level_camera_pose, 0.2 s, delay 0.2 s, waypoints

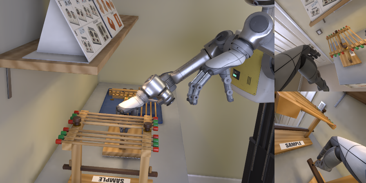R -23 582 1250, -18 98 -3, -87 -17 -45, 1, tips 16 35 134, 18 56 135, 7 49 67, -11 46 60. L 233 295 887, 0 100 0, 97 0 26, 104, tips 9 10 133, 25 -112 135, 6 -113 135, -11 -113 131. Base. Camera 755, 2 31 95, 100 -6 0
R494645563482598497413483455001t500500500i500500500m500500500r500500500 L558574472500600500597500526104t500500500i500500500m500500500r500500500 B500500500

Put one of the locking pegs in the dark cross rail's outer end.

R494645563482598497413483455000t503514496i503489496r500500501
